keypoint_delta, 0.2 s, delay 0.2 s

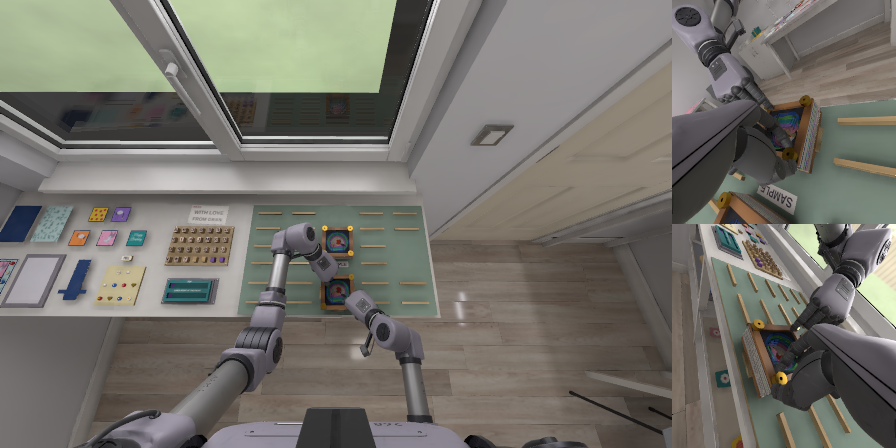R 58 848 16, -3 100 3, -68 -5 74, 6, tips 16 32 124, 22 62 125, 5 45 63, -12 42 57, -28 40 52. L -44 848 122, 3 100 -3, -65 4 76, 7, tips 15 -32 124, 22 -62 125, 5 -45 63, -12 -42 56, -28 -40 51. Base. Head 0 69. Camera 924, 0 93 36, 100 0 0

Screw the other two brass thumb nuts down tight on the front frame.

R503501506507499500490499494t501499500i500501500m500500501r500499500l500499501 L499501500494500499511499504t500502500i500499500m500501500r500501501l500501501 B500500500 E499500
